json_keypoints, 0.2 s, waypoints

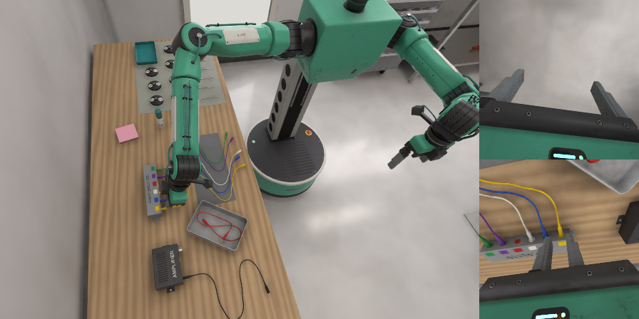R 522 -775 68, 1 -34 -94, 100 2 1, 22. L 632 -27 261, 0 0 -100, 0 100 0, 110. Camera 910 -712 934, -49 21 -85, 25 96 9
{"right": {"points": [520.8, -734.8, 180.9, 501.2, -775.8, 67.9, 543.5, -775.1, 68.2]}, "left": {"points": [632.1, -27.4, 380.8, 631.8, 37.9, 261.0, 631.9, -92.1, 260.7]}}

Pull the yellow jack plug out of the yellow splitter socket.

{"right": {"points": [520.3, -737.7, 174.9, 500.7, -779.2, 62.0, 543.1, -778.9, 62.5]}, "left": {"points": [632.0, -27.4, 381.0, 631.7, 37.9, 261.2, 631.8, -92.1, 260.8]}}
